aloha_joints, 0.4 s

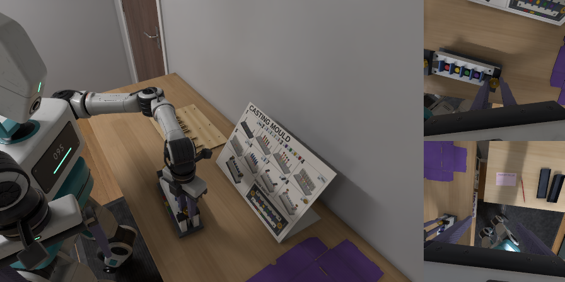R joints 144 62 -101 109 -52 115 -71, 320 -300 314, 0 0 -100, -82 -57 0, 128. L joints 95 3 -85 69 -87 96 -60, 497 -27 111, 0 0 -100, 81 -59 0, 28. Torso joints 330. Base. Camera 599 -490 822, -4 74 -67, 100 6 0
[1.666, 0.056, -1.492, 1.208, -1.514, 1.682, -1.039, 0.22, 2.507, 1.080, -1.761, 1.910, -0.913, 2.012, -1.242, 1.00, 0.330, 0.000, 0.000, 0.000]

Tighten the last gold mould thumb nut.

[1.657, 0.056, -1.479, 1.207, -1.525, 1.690, -2.000, 0.19, 2.507, 1.080, -1.761, 1.911, -0.913, 2.012, -1.241, 1.00, 0.330, 0.000, 0.000, 0.000]
